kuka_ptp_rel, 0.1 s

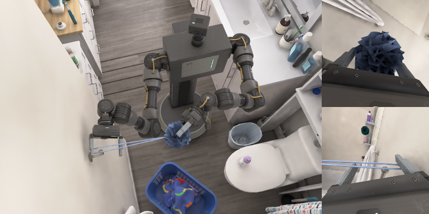R joints 79 14 32 109 45 -107 81, 570 -563 1506, 99 -12 3, -12 -89 43, 110. L joints 92 -8 -52 87 -42 -39 19, 555 -253 1480, 54 -84 -4, 26 12 96, 106. Torso joints 832. Camera 855 -358 2559, -38 6 -92, 23 97 -4

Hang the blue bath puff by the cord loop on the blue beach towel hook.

R: PTP_REL {A1 -0.10, A2 0.15, A3 -0.21, A4 0.24, A5 -0.04, A6 -0.20, A7 0.30}
L: PTP_REL {A1 -0.03, A2 0.08, A3 0.06, A4 0.16, A5 -0.07, A6 -0.01, A7 0.07}
L: GRIP(97.0)
